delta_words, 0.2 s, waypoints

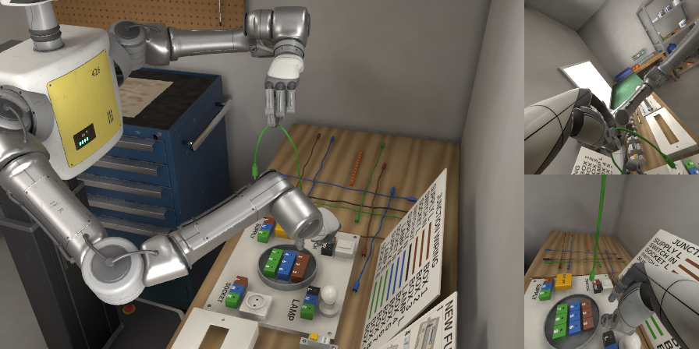R 81 803 915, -21 93 29, 80 0 60, 14, tips 15 30 134, 16 71 136, 7 47 80, -11 43 71. L 13 523 960, -5 94 -33, 14 34 93, 0, tips 19 -46 123, 22 -59 124, 7 -49 68, -11 -47 60. Base. Camera 966, -2 56 83, 100 3 0

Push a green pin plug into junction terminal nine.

R right 0 open 1t500500500i500500500m500499500r500500500 L right 0 tipaway 0t502483492i501515492m500500500r500500500
